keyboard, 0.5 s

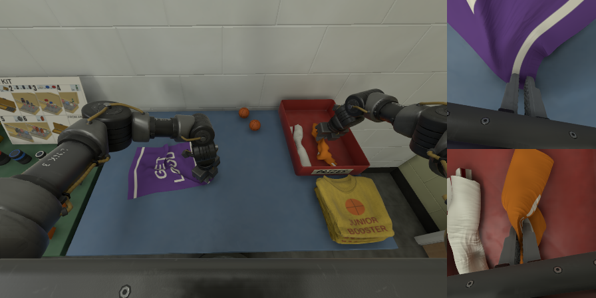R 452 665 538, -1 96 27, 100 0 3, 6. L -65 697 348, 0 100 0, 62 0 78, 10. Base. Head 0 54. Camera 1510, 0 81 58, 100 0 0

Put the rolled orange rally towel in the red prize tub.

R> a23 f15
